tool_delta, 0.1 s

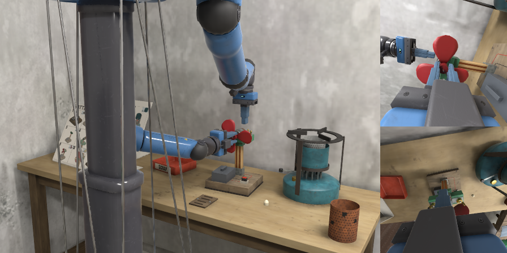R 232 407 1778, 2 100 -1, 87 -2 -49, 0. L 172 453 1678, 64 -1 77, 2 100 -1, 22. Base. Camera 666, 0 24 97, 100 0 0

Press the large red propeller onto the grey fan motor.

R499500499500500500500 L499499503500501500513 B500500500
